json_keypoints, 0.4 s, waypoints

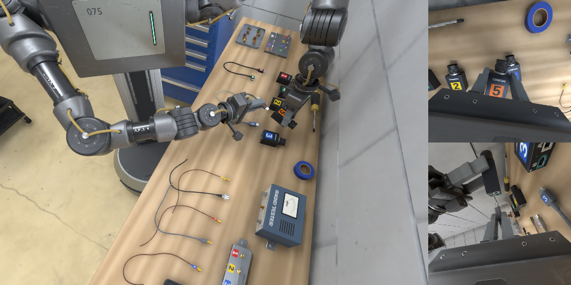R 361 378 97, -15 98 -10, -9 -12 -99, 9. L 441 450 92, 12 0 -99, 51 -86 6, 43. Camera 768 16 609, -49 26 -83, 32 94 11
{"right": {"points": [379.2, 259.8, 109.1, 362.1, 379.4, 111.2, 359.5, 376.0, 82.1]}, "left": {"points": [426.8, 450.2, 210.8, 457.6, 422.7, 93.8, 425.2, 477.1, 89.7]}}

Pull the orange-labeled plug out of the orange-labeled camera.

{"right": {"points": [378.9, 259.9, 109.3, 361.5, 379.0, 106.9, 359.7, 376.6, 86.8]}, "left": {"points": [405.6, 481.7, 188.1, 441.0, 477.1, 70.4, 402.0, 513.7, 69.4]}}
